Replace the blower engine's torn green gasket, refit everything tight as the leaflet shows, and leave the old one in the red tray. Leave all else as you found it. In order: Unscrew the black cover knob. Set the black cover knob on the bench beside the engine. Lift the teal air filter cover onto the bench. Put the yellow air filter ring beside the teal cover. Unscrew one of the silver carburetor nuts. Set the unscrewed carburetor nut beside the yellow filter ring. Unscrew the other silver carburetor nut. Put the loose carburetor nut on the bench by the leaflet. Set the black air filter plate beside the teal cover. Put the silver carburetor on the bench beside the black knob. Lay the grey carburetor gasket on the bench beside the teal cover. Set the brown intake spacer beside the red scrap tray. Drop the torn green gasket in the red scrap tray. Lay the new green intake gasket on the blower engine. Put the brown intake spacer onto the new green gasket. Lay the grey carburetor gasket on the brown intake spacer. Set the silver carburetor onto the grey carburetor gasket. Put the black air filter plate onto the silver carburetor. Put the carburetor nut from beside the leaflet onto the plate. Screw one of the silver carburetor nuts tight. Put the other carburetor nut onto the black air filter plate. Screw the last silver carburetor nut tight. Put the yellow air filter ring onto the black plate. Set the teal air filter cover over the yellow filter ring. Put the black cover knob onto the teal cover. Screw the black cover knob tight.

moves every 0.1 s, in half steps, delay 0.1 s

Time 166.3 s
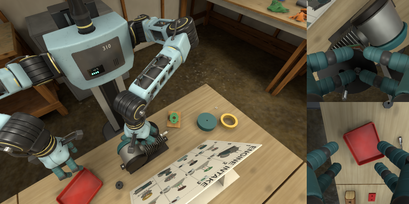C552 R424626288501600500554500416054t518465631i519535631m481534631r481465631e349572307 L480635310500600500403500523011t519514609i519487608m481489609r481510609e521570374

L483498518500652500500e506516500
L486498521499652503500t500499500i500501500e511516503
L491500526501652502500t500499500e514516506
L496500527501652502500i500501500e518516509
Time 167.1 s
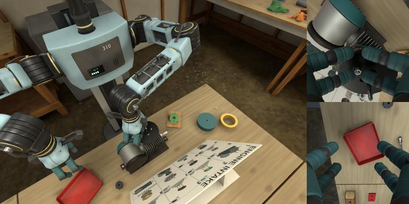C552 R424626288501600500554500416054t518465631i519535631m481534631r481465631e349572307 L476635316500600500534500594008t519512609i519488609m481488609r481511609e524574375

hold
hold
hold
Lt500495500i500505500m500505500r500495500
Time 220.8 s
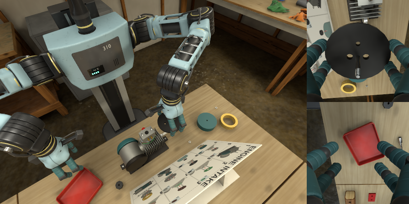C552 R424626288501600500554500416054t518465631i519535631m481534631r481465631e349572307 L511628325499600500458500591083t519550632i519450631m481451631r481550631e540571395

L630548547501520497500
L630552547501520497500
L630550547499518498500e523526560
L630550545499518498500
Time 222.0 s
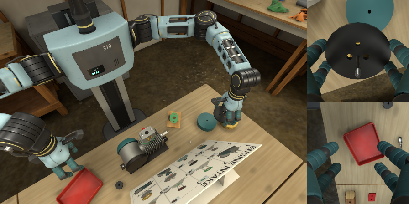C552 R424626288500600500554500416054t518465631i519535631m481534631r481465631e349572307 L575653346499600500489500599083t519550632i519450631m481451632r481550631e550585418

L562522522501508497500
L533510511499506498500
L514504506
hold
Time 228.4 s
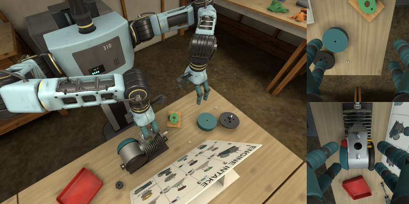C552 R485625317500600500554500416054t518465631i519535631m481534631r481465631e409560307 L535626359500600500446500584100t519558631i519442631m481442631r481558631e550577434

R497526503502498499500 Lt500489500i500512500m500511500r500489500
R497544505 Lt500490500i500511500m500511500r500489500
R497554505 Lt500490494i500511493m500511494r500489494
R497552503 Lt500489488i500512487m500511488r500489488
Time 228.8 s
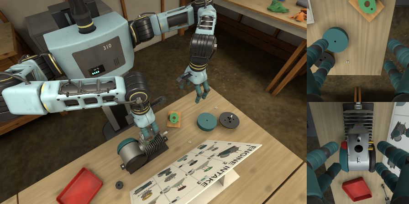C552 R485628317500600500554500416054t518465631i519535631m481534631r481465631e409562306 L535626359500600500446500584080t519548632i519452631m481452631r481549631e550577434

R496540501 Lt500483482i500517482m500517482r500483482
R496522501 Lt500486485i500514485m500514485r500486485
Lt500498498i500500499m500501500r500499500
Lt500498499i500505498m500505498r500495498
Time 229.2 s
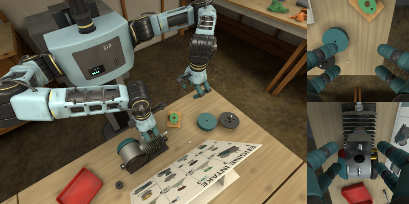C552 R484636318500600501554501416054t518465631i519535631m481534631r481465631e410565305 L535626359500600500446500584045t518530615i519469616m481469616r481531616e550577434

Lt500500499i500501499m500500499r500500499
Lt500495496i500507496m500506495r500493495
Lt500494496i500509495m500508495r500492495
Lt500493497i500510496m500510496r500490496
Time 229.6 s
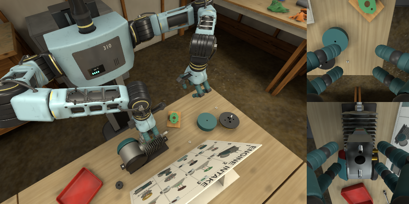C552 R484636318500600501554500416054t518465631i519535631m481534631r481465631e410565305 L535626359500600500446500584040t519528613i519472614m481471615r481529615e550577434

Lt500501500i500499499m500500499r500501499
Rt500507500i500493500m500493500r500507500 Lt500499499i500501498m500502497r500498497
Rt500512500i500488500m500488500r500512500 Lt500504500i500494500m500495499r500505499
Rt500512500i500488500m500488500r500512500
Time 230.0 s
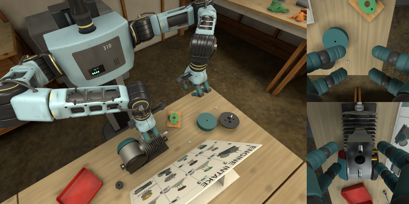C552 R484636318500600501554500416052t518466631i519534631m481534631r481466631e410565305 L535626359500600500446500584031t518525611i519477611m481477612r481524612e550577434

Rt500503499i500495499m500495499r500505499
Rt500508498i500486496m500486496r500514496
Rt500516494i500475490m500474490r500525490
Rt500521492i500469486m500468486r500531486
R496490501i500470487r500530487
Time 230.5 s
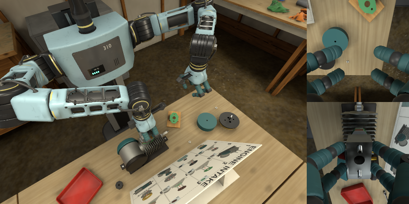C552 R484636318500600501554500416033t518476630i519525631m481525631r481476631e410565305 L535626359500600500446500584037t518527611i519473611m481474611r481526611e550577434

R496478501t500519493
R496462501e496480508
R496448501
R496438501
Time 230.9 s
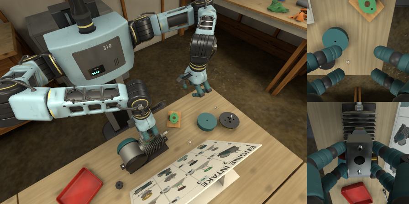C552 R484633318500600500554500416031t519477630i519524630m481524631r481477630e410564305 L535626359500600500446500584037t518527611i519473611m481474611r481526611e550577434

R498434501
R498442501
R498454501
R496474501
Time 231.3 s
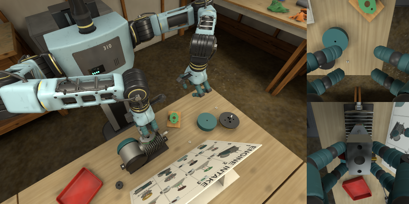C552 R484623318500600500554500416031t519477630i519524630m481524631r481477630e409560307 L535626359500600500446500584037t518527611i519473611m481474611r481526611e550577434

hold
hold
hold
R491494490
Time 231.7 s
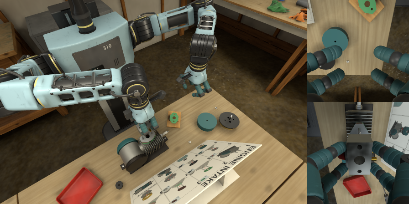C552 R484620318500600501554500416031t519477630i519524630m481524631r481477630e408559307 L535626359500600500446500584037t518527611i519473611m481474611r481526611e550577434

R484490478
R470490451497500499500
R456494428e457502482
R443508407e444510476
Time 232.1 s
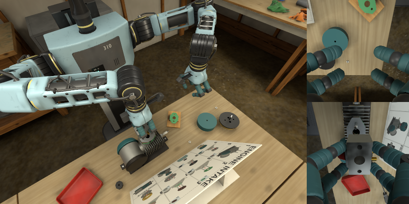C552 R482619313500600500554500416031t519477630i519524630m481524631r481477630e406559306 L535626359500600500446500584037t518527611i519473611m481474611r481526611e550577434

R436524397e441518473
R433544395e443528472
R435556395
R436566397
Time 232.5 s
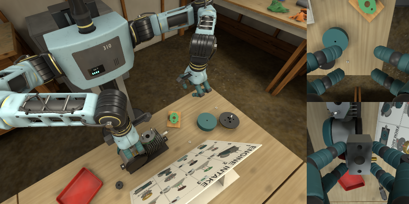C552 R472624297501600500554499416031t519477630i519524630m481524631r481477630e396561302 L534626359500600500446500584037t518527611i519473611m481474611r481526611e550577434

R436568397
R436568397
R438570396e470540484
R439574402e479542486
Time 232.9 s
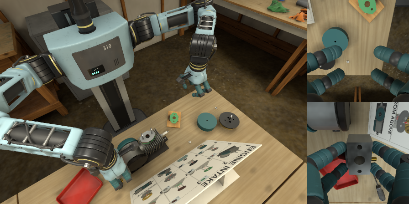C552 R462635280501600500554500416031t519477630i519524630m481524631r481477630e388569298 L534626359500600500446500584037t518527611i519473611m481474611r481526611e550577434

R443582407e486544488
R449594420e494548489
R458604434498500501500
R470606451
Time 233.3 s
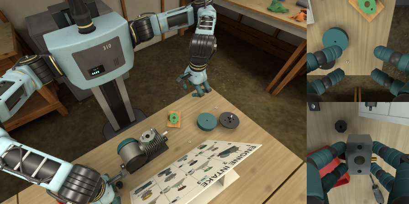C552 R453649264500600500554500416031t519477630i519524630m481524631r481477630e385576296 L534626359500600500446500584037t518527611i519473611m481474611r481526611e550577434

R479602467
R488586483
R496570493
R500550500
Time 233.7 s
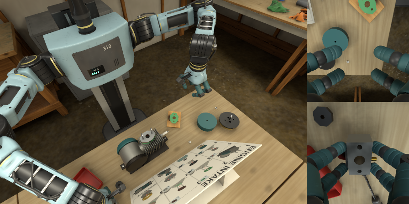C552 R449665259500600500554500416031t519477630i519524630m481524631r481477630e386584295 L534626359500600500446500584037t518527611i519473611m481474611r481526611e550577434

R499534503
R499518503
hold
hold
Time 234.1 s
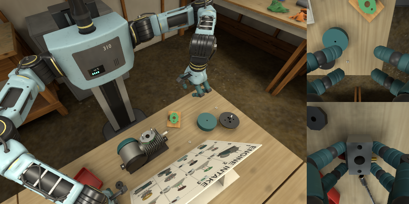C552 R449671259500600500554500416031t519477630i519524630m481524631r481477630e387588295 L534626359500600500446500584037t518527611i519473611m481474611r481526611e550577434

hold
hold
hold
R501498502
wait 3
Rt500513496i501477492m501476491r501522492 L490500495
R499498503t500505499i500492498m500492498r500508498 L479500486
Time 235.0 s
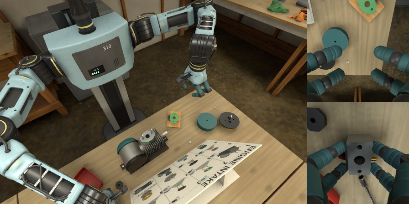C552 R450672259500600500554500416031t519477630i519524630m481524631r481477630e388588295 L534626359500600500446500584037t518527611i519473611m481474611r481526611e550577434

Rt500499500i500501500m500501500r500499500 L458502467
R499496503t500497500i500503500m500503500r500497500 L441504452
R499484503t500495500i500505500m500505500r500495500e503486501 L422506434
R497468503t500492500i500507500m500507500r500492500 L411506424
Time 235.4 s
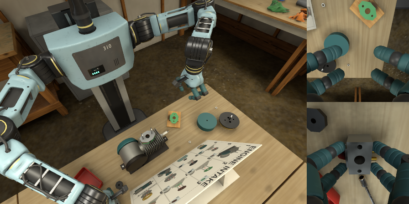C552 R450671259500600500554500416036t519475630i519527631m481527631r481474631e388588295 L529626355500600500446500584037t518527611i519473611m481474611r481526611e550576428

R489442512t500494501 L402506418
R476420524i500503500r500496500 L400508416e470478386
R459404542 L398508417
R442398562 L398508417
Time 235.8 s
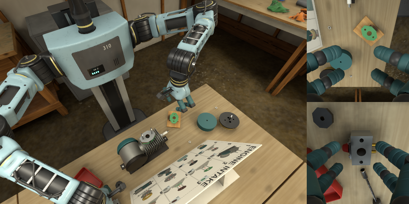C552 R449664260500600499554499416049t519468631i519533631m481533631r481468631e384583295 L515627342501600501446499584037t518527611i519473611m481474611r481526611e547572411

R431398574 L397506415
R427398580e404454527 L400506416
R427398580 L406508423e436498405
R427400582 L417506432e438498419
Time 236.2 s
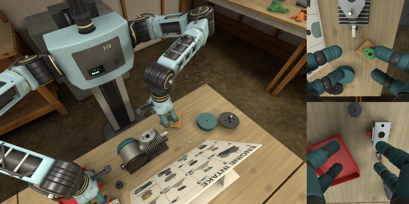C552 R439647271501600498554498416049t519467631i519533631m481533631r481467631e368575298 L498629328501600501446499584037t518527611i519473611m481474611r481526611e538570392

R433404578 L437504447
R437412573 L455502464
R451430558 L475502481
R465450541
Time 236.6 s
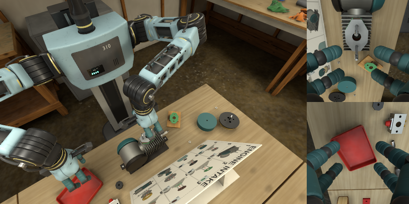C552 R428632283501600498554498416049t519467631i519533631m481533631r481467631e354571304 L486630318500600501446499584037t518527611i519473611m481474611r481526611e529570381

R481472525
hold
hold
hold
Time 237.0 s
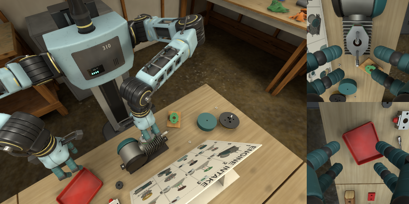C552 R424626288501600499554499416049t519467631i519533631m481533631r481467631e349571307 L485630317500600500446500584037t518527611i519473611m481474611r481526611e528570380

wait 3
R501498504 L503498503
hold
L504498505
hold
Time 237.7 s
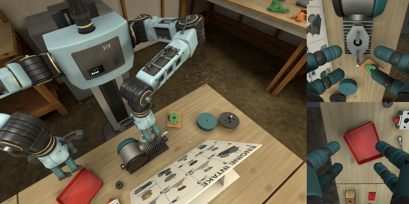C552 R423626288500600500554500416049t519467631i519533631m481533631r481467631e349571307 L485630317500600500446500584037t518527611i519473611m481474611r481526611e528570380

hold
hold
Rt500501500i500499500m500499500r500501500 L501510502
Rt500506499i500491499m500491499r500509499 L501524502
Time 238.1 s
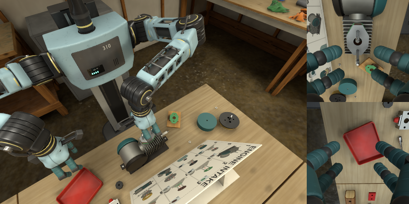C552 R423626288500600500554500416049t519467631i519533631m481533631r481467631e349571307 L485630317500600500446500584037t518527611i519473611m481474611r481526611e528570380

Rt500501500i500499500m500499500r500501500 L499546503
Rt500509498i500488498m500487498r500512498 L499560503
Rt500498501i500503501m500502501r500497501 L499568504
L501564504
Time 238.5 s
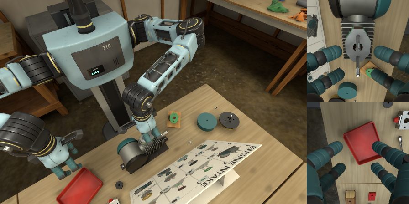C552 R423626288500600500554500416036t519473630i519526630m481526630r481474630e349571307 L485637317500600500446500584037t518527611i519473611m481474611r481526611e529573379

Rt500495501m500506501 L501552504e501520496
L501538502e499512496
hold
L501508502
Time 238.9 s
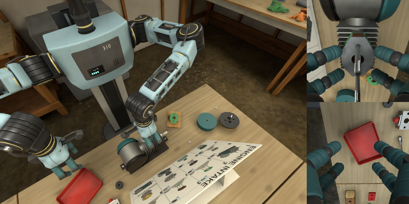C552 R424626288500600500554500416046t519469631i519531631m481531631r481469631e349571307 L485646317500600500446500584037t518527611i519473611m481474611r481526611e529577378

hold
L501500504
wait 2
Lt500497498i500503498m500503498r500497498
hold
Lt500496499m500504499r500496499
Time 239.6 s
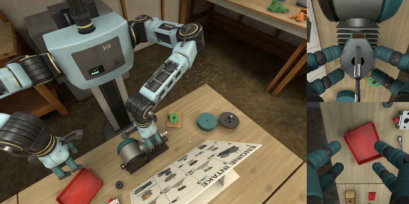C552 R423626288500600500554500416046t519469631i519531631m481531631r481469631e349571307 L485647317500600500446500584036t518526611i519474611m481474610r481526610e529577378

Lt500495499i500504499m500504499r500496499
Lt500495500i500505500m500505500r500495500
Lt500499499i500501499m500502499r500499499
Lt500497499i500505498m500505498r500495498
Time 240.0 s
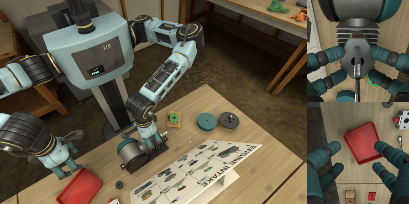C552 R423626288500600500554500416046t519469631i519531631m481531631r481469631e349571307 L485646317500600500446500584028t518522609i519477609m481477609r481522609e529577378

Lt500495497i500508496m500509496r500492496
L501496502t500494497i500509495m500510495r500491495
L499488503
L499476503m500509495
L501464504
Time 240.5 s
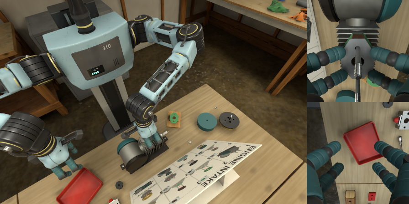C552 R423626288500600500554500416046t519469631i519531631m481531631r481469631e349571307 L485646317500600500446500584027t518522609i519478609m481478609r481522609e529577378

L501450504
L501438502
L501434502
L501440502
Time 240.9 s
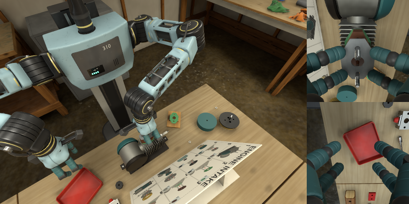C552 R423626288500600500554500416046t519469631i519531631m481531631r481469631e349571307 L485639317500600500446500584027t518521609i519478609m481478609r481522609e529574379

L501456502
hold
hold
hold
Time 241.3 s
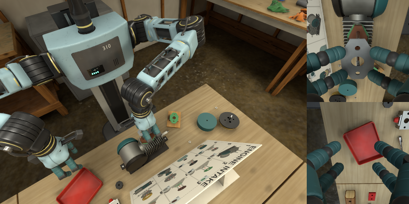C552 R423626288500600500554500416046t519469631i519531631m481531631r481469631e349571307 L485631317500600500446500584027t518521609i519478609m481478609r481522609e529571380

hold
L508494512500498500500
L519490521500496500500
L542488539498492501500e534492542
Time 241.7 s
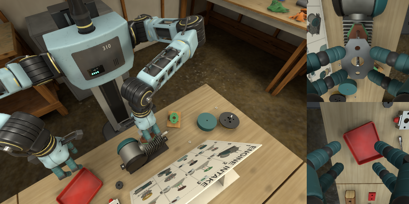C552 R423626288500600500554500416046t519469631i519531631m481531631r481469631e349571307 L485630317500600500445500584027t518521609i519478609m481478609r481522609e529571380

L562492556500488500500e547492561
L579506571500484500500e559498580
L591522580501482502500e562510589
L594540585501480502500e560520596
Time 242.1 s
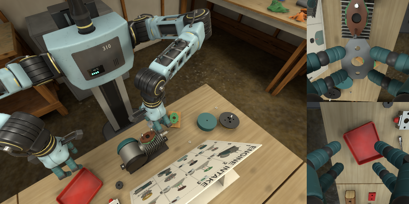C552 R423625288500600500554500416046t519469631i519531631m481531631r481469631e349571307 L495630326500600499440501580027t518521609i519478609m481478609r481522609e536570389

L596552585502480499500
L594558585502480499500
L594562583502480499500
L592562584502480499500
